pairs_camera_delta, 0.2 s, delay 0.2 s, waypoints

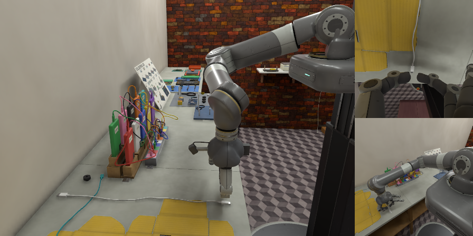R 137 210 824, 2 91 41, 7 -41 91, 13, tips 0 -19 158, 30 124 157, 0 17 160, -30 125 157. Base. Camera 1338, -1 -94 -34

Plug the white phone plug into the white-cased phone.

position x=-10 y=+27 z=+11 rotation rx=-0.1 ry=-0.2 rz=+0.9 grip=+1 thumb thumb_x=+0 thumb_y=+0 thumb_z=+0 index index_x=+0 index_y=+0 index_z=+0 middle middle_x=+0 middle_y=+1 middle_z=+0 ring ring_x=+0 ring_y=+0 ring_z=+0 | base forward=+0 left=+0 turn_left=+0.1
